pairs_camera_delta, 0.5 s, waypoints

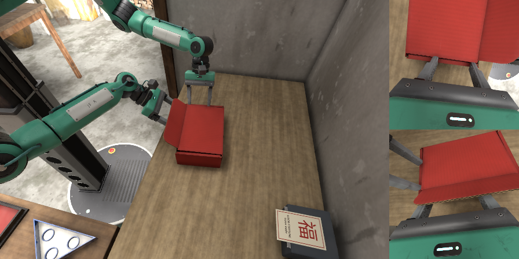R -71 -51 738, 78 46 42, -13 78 -62, 90. L 19 -112 791, -2 89 45, -99 -9 12, 68. Base. Camera 633, -3 -63 -78

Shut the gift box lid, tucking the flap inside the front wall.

R: position x=+4 y=-13 z=-18 rotation rx=+0.2 ry=+0.3 rz=+0.5 grip=+1 | L: position x=-6 y=+10 z=+12 rotation rx=+0.8 ry=+0.0 rz=+0.7 grip=+1 | base forward=+0 left=+0 turn_left=+0.0
